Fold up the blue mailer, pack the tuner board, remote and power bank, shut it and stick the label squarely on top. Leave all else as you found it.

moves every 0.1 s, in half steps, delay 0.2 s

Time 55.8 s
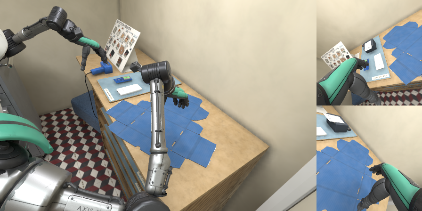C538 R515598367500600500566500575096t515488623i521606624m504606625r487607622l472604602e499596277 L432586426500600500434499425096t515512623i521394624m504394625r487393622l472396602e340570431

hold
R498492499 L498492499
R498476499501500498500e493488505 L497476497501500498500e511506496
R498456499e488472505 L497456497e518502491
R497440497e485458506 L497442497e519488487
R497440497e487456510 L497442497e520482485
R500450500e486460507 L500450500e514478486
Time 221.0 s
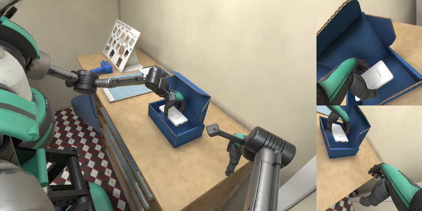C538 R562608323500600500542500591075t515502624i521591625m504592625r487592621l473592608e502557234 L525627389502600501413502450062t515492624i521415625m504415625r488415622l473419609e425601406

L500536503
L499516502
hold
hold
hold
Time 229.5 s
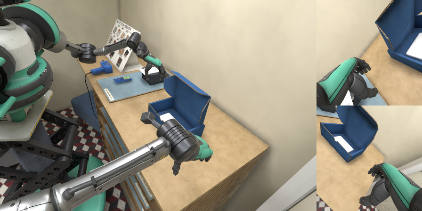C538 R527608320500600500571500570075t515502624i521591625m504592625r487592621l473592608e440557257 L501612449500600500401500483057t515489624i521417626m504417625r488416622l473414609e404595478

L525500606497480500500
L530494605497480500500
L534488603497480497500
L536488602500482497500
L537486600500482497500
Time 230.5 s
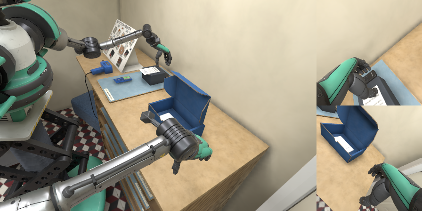C538 R527608320500600500571500570075t515502624i521591625m504592625r487592621l473592608e440557257 L515610493501600497410500457057t515489624i521417626m504417625r488416622l473414609e411586481

L505558585506492499500
L494574567
L486582545504498501500
L487572525
L491544511
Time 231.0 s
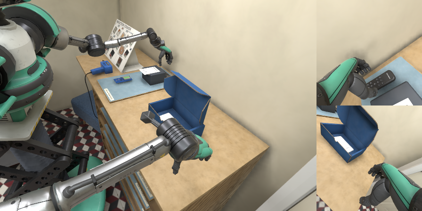C538 R527608320500600500571500570075t515502624i521591625m504592625r487592621l473592608e440557257 L518623517501600499414501450057t515489624i521417626m504417625r488416622l473414609e416584478

L496518502
L498502499501500498500
Lt500501500
hold
hold
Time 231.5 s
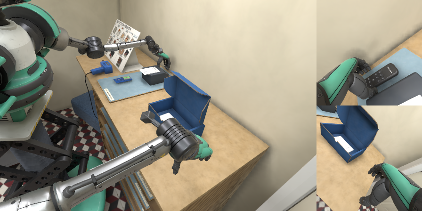C538 R527608320500600500571500570075t515502624i521591625m504592625r487592621l473592608e440557257 L517630519501600501414501449056t515488624i521417626m504417625r488416622l473414609e415586478

L500510500
L500522500t500501500
L500528500
L500526500
L498520499
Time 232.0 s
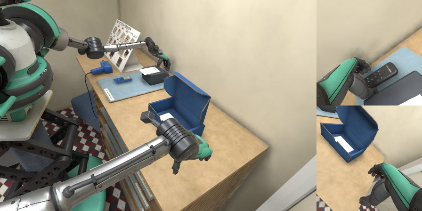C538 R527608320500600500571500570075t515502624i521591625m504592625r487592621l473592608e440557257 L517634519502600501414502449057t515489624i521417626m504417625r488416622l473414609e416586477

hold
hold
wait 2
L498506499
L498510499t501502500
L498512499
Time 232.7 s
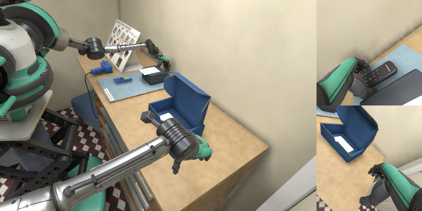C538 R527608320500600500571500570075t515502624i521591625m504592625r487592621l473592608e440557257 L517636519501600500414501449056t515488625i521417626m504417625r488416622l473414609e416586477

L497512500
L497512500
L498510499
L498498499
Lt500502499
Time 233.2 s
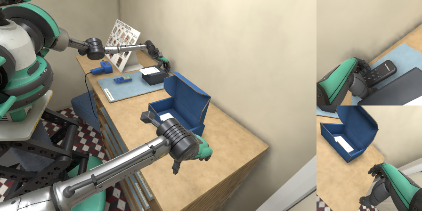C538 R527608320500600500571500570075t515502624i521591625m504592625r487592621l473592608e440557257 L517637519501600500414501449057t515489625i521417626m504417625r488416622l473414609e417587476

hold
hold
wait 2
L497498497t500496500i500505500m500505500r500505500l500505500
Lt500495500
Lt500495500i500505500m500505500r500505500l499505500
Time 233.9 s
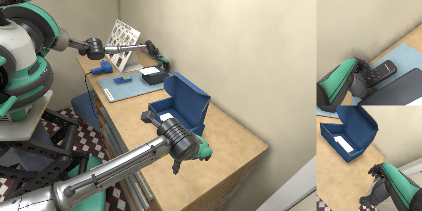C538 R527608320500600500571500570075t515502624i521591625m504592625r487592621l473592608e440557257 L517638520501600500414501449056t515489624i521417626m504417625r488416622l473415609e416587476

Lt500496500i500505500m500505500r500505500l499505500
Lt500497500i500505500m500505500r500506500l500505500
Lt500502500i500505500m499500500r500506500l500505500
Lt500494499i500503499m500501499r500505500l500504500
Lt501485498i500506499m500503499r500502499
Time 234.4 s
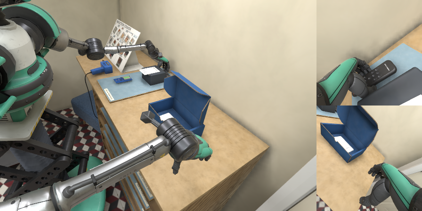C538 R527608320500600500571500570075t515502624i521591625m504592625r487592621l473592608e440557257 L517637519501600500414501449043t515483624i521425626m504425626r488425622l473424609e416587477

Lt501477495i500509498m500506499r500503499
Lm500505499
L500496500t501478496i499512498m500507499l500502500
L500488500
L500476500
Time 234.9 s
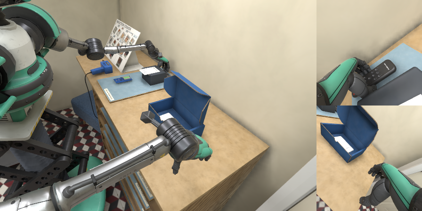C538 R527608320500600500571500570075t515502624i521591625m504592625r487592621l473592608e440557257 L517637519501600500414501449041t516481624i521425625m504425625r487426622l472427609e416587477

L498458499t500479495
L498456499
L500472500
hold
hold
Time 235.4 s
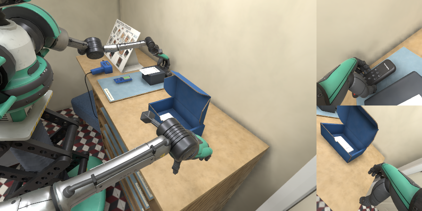C538 R527608320500600500571500570075t515502624i521591625m504592625r487592621l473592608e440557257 L517630519502600501414502449041t516481624i520425625m503425625r487426622l472429609e415586478

hold
L503458487500502500500t499479495
L506416471500504500500
L502394453500506500500
L493406440
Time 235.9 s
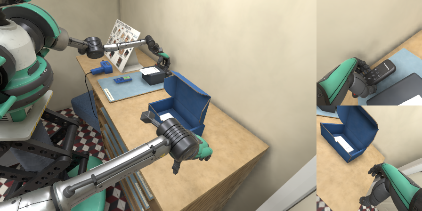C538 R527608320500600500571500570075t515502624i521591625m504592625r487592621l473592608e440557257 L517625518502600501413502450041t516481624i520425625m503425625r487426622l472429609e415584479

L484418428499504502500
L478428420499504502500
L474436412t498479495m501507498
L472442407499502502500
L471450403499502502500
